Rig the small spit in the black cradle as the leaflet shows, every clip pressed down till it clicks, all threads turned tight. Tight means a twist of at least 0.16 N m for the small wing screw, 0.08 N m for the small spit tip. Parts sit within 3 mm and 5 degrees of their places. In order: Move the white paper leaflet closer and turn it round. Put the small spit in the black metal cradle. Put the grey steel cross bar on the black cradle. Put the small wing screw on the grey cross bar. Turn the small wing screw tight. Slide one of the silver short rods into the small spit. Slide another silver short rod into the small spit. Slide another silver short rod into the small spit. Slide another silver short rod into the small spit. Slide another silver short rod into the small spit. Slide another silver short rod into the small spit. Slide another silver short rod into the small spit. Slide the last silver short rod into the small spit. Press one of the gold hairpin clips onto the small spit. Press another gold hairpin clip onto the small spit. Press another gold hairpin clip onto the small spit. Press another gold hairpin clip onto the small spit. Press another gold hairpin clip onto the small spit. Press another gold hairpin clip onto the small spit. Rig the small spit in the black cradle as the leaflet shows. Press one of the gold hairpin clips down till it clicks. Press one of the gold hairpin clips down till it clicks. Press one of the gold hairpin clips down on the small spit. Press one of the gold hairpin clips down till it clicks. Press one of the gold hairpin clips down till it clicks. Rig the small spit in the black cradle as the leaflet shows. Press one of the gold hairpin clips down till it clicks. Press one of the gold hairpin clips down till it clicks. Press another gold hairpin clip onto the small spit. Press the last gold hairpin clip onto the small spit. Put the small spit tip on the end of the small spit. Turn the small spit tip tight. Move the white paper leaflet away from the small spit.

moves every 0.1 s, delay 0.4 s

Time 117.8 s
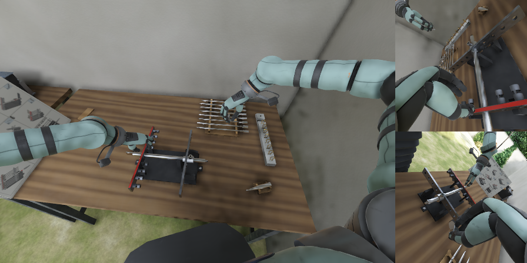C550 R531607353500600499402499479006t514528604i517547606m503545605e601541309 L450628332495598521408503460026t512480604i518441605m503441605e385556266

R485504490500472499500t501511497i499490496m500499500
R485505489500472499500
R486505489500471500500
R486504490501472500500
R486504489501472500500e469503509
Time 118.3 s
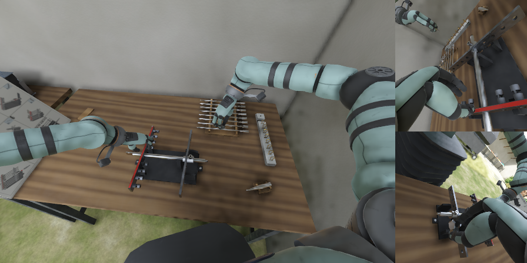C550 R523610347499600499428499431006t513528604i518547605m503545605e590548316 L450627332495598521408503460026t512480604i518441605m503441605e385556266

R486504489500472500500e469502507
R486504490500472500500e469504506
R486505489500472500500e470505505
R487504489501472500500
R487504490501472500500
